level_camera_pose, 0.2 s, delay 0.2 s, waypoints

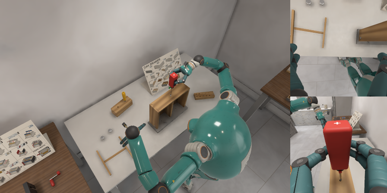R 178 946 844, -78 23 -58, -60 -1 80, 35, tips 0 -26 144, 12 26 146, -12 26 146. L -90 1076 506, -5 92 39, 75 -22 63, 126, tips 0 92 135, 12 -91 136, -12 -91 136. Base. Camera 1403, -1 80 60, 100 2 0
R544737461422523442440499580035t500500500i500500500m500500500 L478769376495592539575478563126t500500500i500500500m500500500 B500500500

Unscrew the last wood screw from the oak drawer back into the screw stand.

R544739461423525441439500579020t500542476i500464485m500464484 L477769377495592538575478563126t500499500i500501500m500500499
